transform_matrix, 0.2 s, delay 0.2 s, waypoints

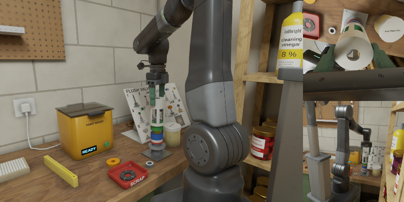R 434 -27 248, 0 0 -100, 59 -81 0, 68. Base. Camera -262 316 417, 89 -40 -21, -41 -91 0
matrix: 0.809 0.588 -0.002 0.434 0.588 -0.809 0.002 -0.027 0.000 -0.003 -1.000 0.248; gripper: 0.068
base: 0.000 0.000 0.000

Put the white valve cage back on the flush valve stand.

matrix: 0.809 0.588 -0.002 0.435 0.588 -0.809 0.002 -0.027 -0.001 -0.003 -1.000 0.230; gripper: 0.058
